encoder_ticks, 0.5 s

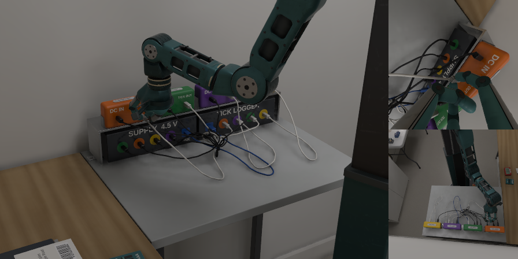R joints -10 17 90 0 -107 30, 553 35 960, 60 -22 -77, 73 -26 64, 20, tips 0 29 105, 12 7 152, -10 6 151. Torso joints 826. Base. Camera -411 1004 1563, 57 -70 -43, -77 -63 0
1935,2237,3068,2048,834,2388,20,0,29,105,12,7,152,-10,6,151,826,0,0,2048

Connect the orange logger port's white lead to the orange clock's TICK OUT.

1939,2245,3057,2048,836,2385,5,0,29,106,-8,-5,138,8,-5,138,826,0,0,2048
